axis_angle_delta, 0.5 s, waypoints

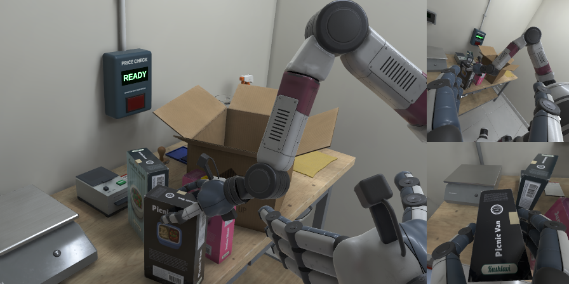R 603 -358 209, 72 -43 -54, -51 -86 0, 72, tips 0 -47 145, 23 43 147, 0 43 147, -23 43 147. L 459 72 487, -1 -99 -11, -92 -3 40, 126, tips 0 76 145, 23 -74 147, 0 -74 147, -23 -74 147. Camera 651 402 708, -14 -91 -40, -99 13 7

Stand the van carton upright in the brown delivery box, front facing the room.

right position: -0.1 0.0 0.0; gripper: 5.7; thumb: 0.0 0.7 0.0; index: 0.0 -0.9 0.0; middle: 0.0 -0.9 0.0; ring: 0.0 -0.9 0.0
left position: 0.0 0.0 0.0
